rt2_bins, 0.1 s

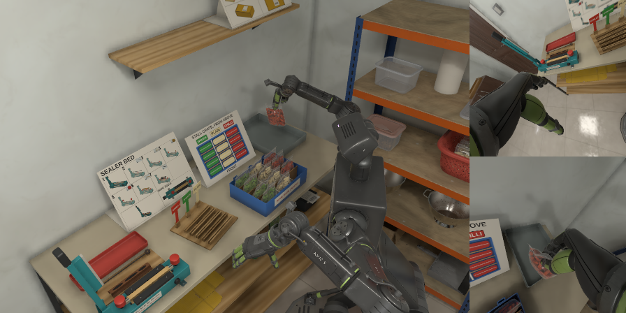R 404 -631 310, 25 0 -97, 18 -98 4, 1, tips 16 38 125, 21 54 125, 4 54 125, -10 40 66, -21 39 59. L 307 358 345, 0 0 -100, -100 0 0, 96, tips 15 12 123, 21 -106 124, 4 -106 125, -13 -107 122, -28 -104 102. Base. Camera 149 1164 1361, 20 -77 -60, -97 -23 -4

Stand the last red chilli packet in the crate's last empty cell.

0 128 128 128 128 128 128 254 128 128 128 128 128 128 128 128 128 128 128 128 128 128 128 128 128 128 128 128 128 0 128 128 128 128 128 128 128 128 128 128 128 128 128 128 128 128 130 128
